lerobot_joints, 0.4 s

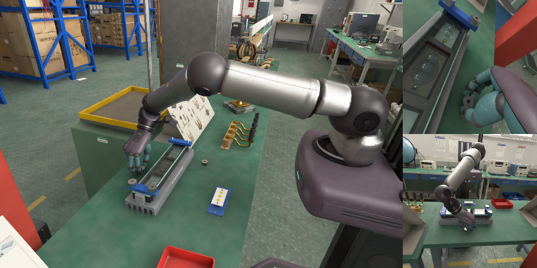R joints -8 81 -45 58 -94 -80 51, 649 -13 837, -1 -1 -100, 15 99 -1, 17, tips 15 30 124, 24 61 126, 6 63 125, -10 43 56, -22 42 51. Torso joints 752. Base. Camera 258 587 1376, 24 -84 -49, -95 -30 4
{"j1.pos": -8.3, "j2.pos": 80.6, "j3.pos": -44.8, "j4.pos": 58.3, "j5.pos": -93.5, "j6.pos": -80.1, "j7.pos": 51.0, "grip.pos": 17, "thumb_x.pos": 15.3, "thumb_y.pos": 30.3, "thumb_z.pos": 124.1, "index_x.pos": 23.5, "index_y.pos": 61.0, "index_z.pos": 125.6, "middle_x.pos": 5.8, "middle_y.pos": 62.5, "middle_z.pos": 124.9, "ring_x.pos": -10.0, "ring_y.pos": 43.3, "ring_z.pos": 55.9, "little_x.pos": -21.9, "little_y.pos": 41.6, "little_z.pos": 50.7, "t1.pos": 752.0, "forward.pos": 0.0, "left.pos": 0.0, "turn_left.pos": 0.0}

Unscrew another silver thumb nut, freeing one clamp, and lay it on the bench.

{"j1.pos": -8.5, "j2.pos": 80.7, "j3.pos": -44.6, "j4.pos": 58.4, "j5.pos": -93.1, "j6.pos": -79.4, "j7.pos": 51.0, "grip.pos": 2, "thumb_x.pos": 17.3, "thumb_y.pos": 42.2, "thumb_z.pos": 121.1, "index_x.pos": 22.5, "index_y.pos": 51.5, "index_z.pos": 122.6, "middle_x.pos": 5.8, "middle_y.pos": 59.0, "middle_z.pos": 123.9, "ring_x.pos": -10.1, "ring_y.pos": 43.1, "ring_z.pos": 55.8, "little_x.pos": -21.3, "little_y.pos": 41.2, "little_z.pos": 51.0, "t1.pos": 752.0, "forward.pos": -0.1, "left.pos": -0.2, "turn_left.pos": 0.0}
